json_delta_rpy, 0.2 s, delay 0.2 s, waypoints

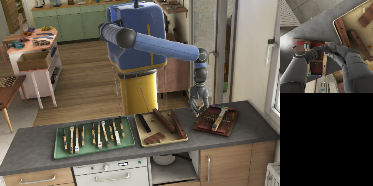R 762 159 172, -6 -3 -100, -62 -78 6, 4, tips 0 -13 176, 15 13 177, -15 13 178. Base. Camera 2220 -521 1131, -87 19 -45, 26 96 -8

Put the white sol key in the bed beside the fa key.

{"arm": {"position": {"x": 6.6, "y": 56.2, "z": -7.2}, "rotation": {"roll": 0.0, "pitch": -0.3, "yaw": 2.3}, "grip": 0.00, "thumb": {"thumb_x": 0.0, "thumb_y": 26.1, "thumb_z": -14.0}, "index": {"index_x": 0.0, "index_y": -20.7, "index_z": -9.6}, "middle": {"middle_x": 0.0, "middle_y": -21.8, "middle_z": -10.8}}, "base": {"forward": 0.5, "left": 0.3, "turn_left": 0.0}}
